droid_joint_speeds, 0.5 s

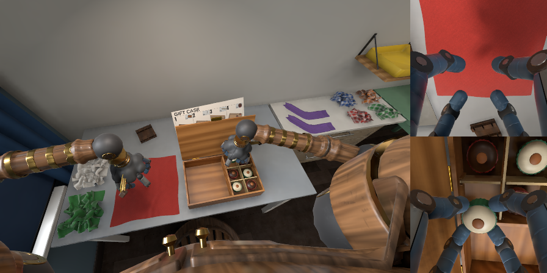R joints 74 61 -116 132 47 -89 -70, 463 -234 133, 10 1 -99, -69 72 -6, 44, tips 0 -32 179, 33 0 178, 0 32 179, -31 0 178. L joints 65 81 -116 140 63 -81 34, 413 231 199, 0 0 -100, -69 72 0, 57, tips 0 38 179, 38 0 179, 0 -39 179, -39 0 179. Torso joints 478. Base. Camera 106 -13 910, 55 -11 -83, -19 -98 0

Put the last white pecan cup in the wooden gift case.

[-0.01, -0.02, -0.05, -0.05, -0.04, 0.04, 0.00, 0.85, 0.000, 0.000, 0.000, 0.000, 0.000, 0.000, 0.000, 0.000, 0.000, 0.000, 0.000, 0.000, 0.00, 0.00, 0.00, 0.00, 0.00, 0.00, 0.00, 0.71, 0.000, 0.000, 0.000, 0.000, 0.000, 0.000, 0.000, 0.000, 0.000, 0.000, 0.000, 0.000, 0.000, 0.000, 0.000, 0.000]
